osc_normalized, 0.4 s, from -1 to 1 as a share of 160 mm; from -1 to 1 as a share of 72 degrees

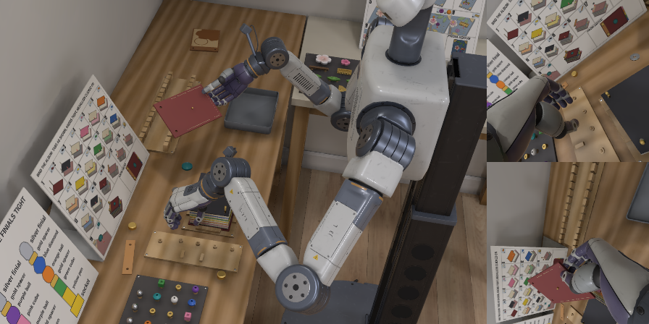R 536 -172 221, 66 74 -16, 37 -50 -79, 0, tips 17 44 122, 21 58 125, 4 56 124, -12 54 121, -27 56 109. L 498 201 96, 0 0 -100, -100 0 0, 31, tips 15 -24 125, 21 -70 126, 4 -70 126, -12 -70 122, -28 -72 110. Base. Camera 230 1342 1325, 9 -75 -66, -98 -17 6

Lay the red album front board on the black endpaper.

[-0.146, 0.422, -0.209, 0.106, 0.175, 0.247, 1.00, -0.007, -0.006, 0.002, 0.000, 0.000, 0.000, 0.000, 0.000, 0.000, 0.000, 0.000, 0.000, 0.000, 0.000, 0.000, 0.000, 0.000, 0.000, 0.000, 0.000, 0.000, 0.36, 0.000, 0.000, 0.000, 0.000, 0.000, 0.000, 0.000, 0.000, 0.000, 0.000, 0.000, 0.000, 0.000, 0.000, 0.000, 0.000, 0.000, 0.000]
